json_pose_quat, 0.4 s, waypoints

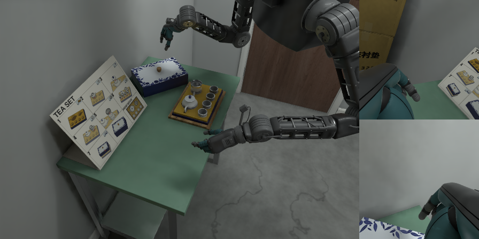R 391 -376 225, 35 -2 -94, -5 -100 0, 39, tips 15 10 124, 15 84 126, 6 44 74, -10 40 66. L 476 215 175, 35 -76 -55, -91 -42 0, 35, tips 15 -12 124, 15 -81 125, 6 -43 74, -10 -40 66. Base. Camera 810 802 970, -27 -64 -72, -92 40 0
{"right": {"position": [0.391, -0.376, 0.225], "rotation": [0.004, 0.984, -0.026, 0.179], "gripper": 0.039, "thumb": [0.015, 0.010, 0.124], "index": [0.015, 0.084, 0.126], "middle": [0.006, 0.044, 0.074], "ring": [-0.010, 0.040, 0.066]}, "left": {"position": [0.476, 0.215, 0.175], "rotation": [0.256, 0.741, -0.476, 0.398], "gripper": 0.035, "thumb": [0.015, -0.012, 0.124], "index": [0.015, -0.081, 0.125], "middle": [0.006, -0.043, 0.074], "ring": [-0.010, -0.040, 0.066]}, "base": [0.000, 0.000, 0.000]}

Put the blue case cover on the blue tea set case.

{"right": {"position": [0.398, -0.376, 0.165], "rotation": [0.006, 0.983, -0.025, 0.183], "gripper": 0.031, "thumb": [0.015, 0.016, 0.125], "index": [0.015, 0.077, 0.126], "ring": [-0.010, 0.040, 0.065]}, "left": {"middle": [0.006, -0.044, 0.074], "ring": [-0.010, -0.040, 0.065]}}
